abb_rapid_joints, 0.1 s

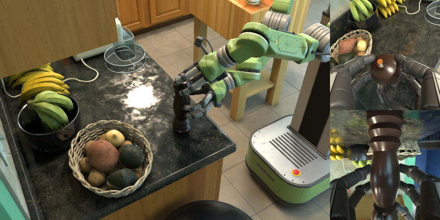R joints -31 54 -20 60 102 44 146, 816 83 106, 98 -6 -19, 6 100 -1, 44, tips 19 -29 146, 18 30 146, -18 30 146, -18 -30 146. L joints 0 48 23 46 57 -92 64, 816 82 193, 59 -48 -65, -76 -61 -23, 34, tips 19 25 145, 18 -25 145, -18 -29 145, -18 29 146. Torso joints 712. Camera 1244 785 844, -34 -65 -68, -87 49 -4
T_ROB_R: MoveAbsJ [-31.2,54.2,-19.5,59.8,102.3,43.9,146.4], vmax, fine, tool0;
T_ROB_R: g_MoveTo 43.6;
T_ROB_R: Set_thumb [18.8,-29.3,145.9];
T_ROB_R: Set_index [18.4,30.3,146.3];
T_ROB_R: Set_middle [-18.4,30.1,146.1];
T_ROB_R: Set_ring [-18.4,-30.3,146.2];
T_ROB_L: MoveAbsJ [0.4,48.4,22.7,46.0,57.3,-91.9,63.6], vmax, fine, tool0;
T_ROB_L: g_MoveTo 34.4;
T_ROB_L: Set_thumb [19.4,25.1,144.7];
T_ROB_L: Set_index [18.4,-25.3,145.1];
T_ROB_L: Set_middle [-18.4,-28.8,145.4];
T_ROB_L: Set_ring [-18.4,29.0,145.9];
Set_torso [712.2];

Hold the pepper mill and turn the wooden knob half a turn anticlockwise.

T_ROB_R: MoveAbsJ [-31.3,54.4,-19.5,59.3,101.9,44.0,146.8], vmax, fine, tool0;
T_ROB_R: g_MoveTo 28.6;
T_ROB_R: Set_thumb [18.4,1.3,133.0];
T_ROB_R: Set_index [18.4,-13.5,125.6];
T_ROB_R: Set_middle [-18.4,-13.3,125.7];
T_ROB_R: Set_ring [-18.4,12.6,126.3];
T_ROB_L: MoveAbsJ [-3.6,41.2,27.5,52.3,42.9,-87.9,78.5], vmax, fine, tool0;
T_ROB_L: g_MoveTo 19.4;
T_ROB_L: Set_thumb [18.7,-0.3,134.2];
T_ROB_L: Set_index [18.4,11.5,127.8];
T_ROB_L: Set_middle [-18.4,13.3,125.9];
T_ROB_L: Set_ring [-18.4,-13.3,125.5];
